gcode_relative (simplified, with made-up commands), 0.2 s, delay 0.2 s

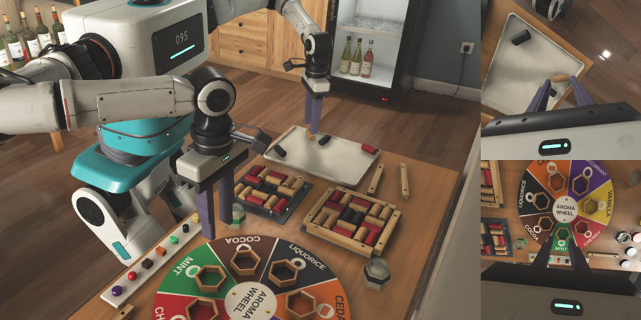R 400 -300 167, 0 0 -100, -17 -99 0, 40. L 373 346 51, 0 0 -100, -58 82 0, 52. Base. Camera 688 -773 668, -38 75 -55, 89 45 -1

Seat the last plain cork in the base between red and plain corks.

T2 G91 G1 X-0.2 Y0.2 Z-7.4
